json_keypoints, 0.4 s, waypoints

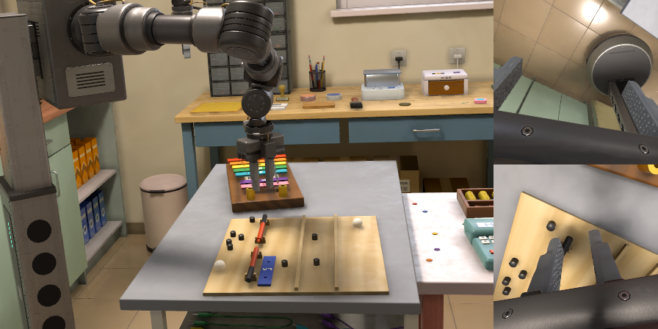R 381 -404 897, 0 0 -100, 100 8 0, 29. L 498 308 1155, 0 0 -100, -34 -94 0, 110. Base. Camera -385 -1871 1413, 43 86 -27, 89 -46 -7
{"right": {"points": [380.8, -404.1, 1017.0, 356.3, -406.0, 897.0, 405.5, -401.8, 897.0]}, "left": {"points": [497.7, 307.7, 1275.1, 475.7, 246.6, 1155.1, 519.7, 368.9, 1155.1]}, "base": [0.0, 0.0, 0.000]}

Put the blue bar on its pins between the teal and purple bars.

{"right": {"points": [315.7, -538.9, 1017.0, 292.4, -531.3, 897.0, 339.1, -547.2, 897.1]}, "left": {"points": [497.8, 307.7, 1275.3, 475.8, 246.7, 1155.3, 519.8, 369.0, 1155.4]}, "base": [0.1, 0.0, 0.000]}
